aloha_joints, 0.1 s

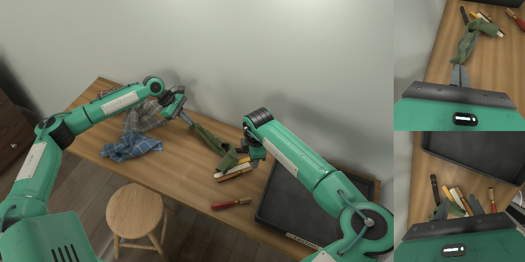R joints 109 28 -112 87 -78 80 -65, 660 -152 108, 5 -8 -100, -86 -51 -1, 50. L joints 75 36 -71 74 108 -68 -60, 730 135 74, 8 -67 -74, -100 -3 -9, 2. Torso joints 575. Base. Camera 133 -191 927, 53 26 -80, 44 -90 0
[1.309, 0.627, -1.234, 1.286, 1.889, -1.191, -1.052, 0.02, 1.901, 0.486, -1.954, 1.520, -1.356, 1.399, -1.140, 0.45, 0.575, 0.000, 0.000, 0.000]

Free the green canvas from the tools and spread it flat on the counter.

[1.309, 0.627, -1.234, 1.287, 1.888, -1.191, -1.051, 0.00, 1.921, 0.547, -1.949, 1.682, -1.341, 1.383, -1.098, 0.45, 0.575, 0.000, 0.000, 0.000]
